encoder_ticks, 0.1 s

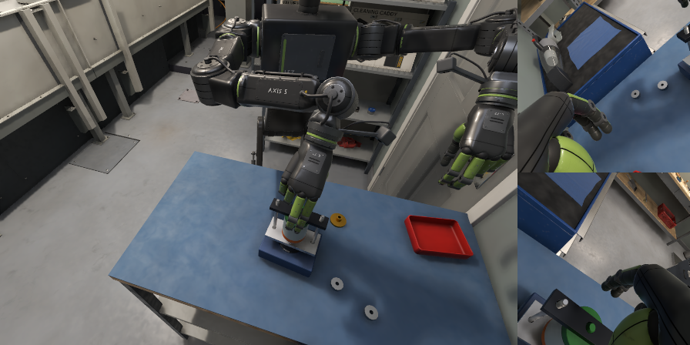R joints 92 10 -80 72 51 -100 75, 607 -55 207, -5 -9 -99, 92 -38 -1, 95, tips 15 -8 124, 23 101 125, 6 102 125, -10 40 66, -22 39 59. L joints 118 53 -104 92 96 -62 17, 558 245 271, 0 0 -100, -92 39 0, 45, tips 15 -17 124, 24 -76 125, 6 -77 125, -10 -40 66, -21 -39 59. Torso joints 458. Base. Camera 908 -154 639, -67 2 -74, 0 100 2
3096,2164,1142,2865,2627,913,2903,95,15,-8,124,23,101,125,6,102,125,-10,40,66,-22,39,59,3385,2653,860,3098,3142,1346,2244,45,15,-17,124,24,-76,125,6,-77,125,-10,-40,66,-21,-39,59,458,0,0,2048

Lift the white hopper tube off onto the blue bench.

3088,2164,1140,2867,2622,915,2909,94,15,-6,124,23,98,125,6,99,125,-10,40,66,-21,39,60,3385,2653,859,3098,3143,1346,2243,45,15,-17,124,24,-77,125,6,-76,125,-10,-40,65,-21,-39,59,458,0,0,2048
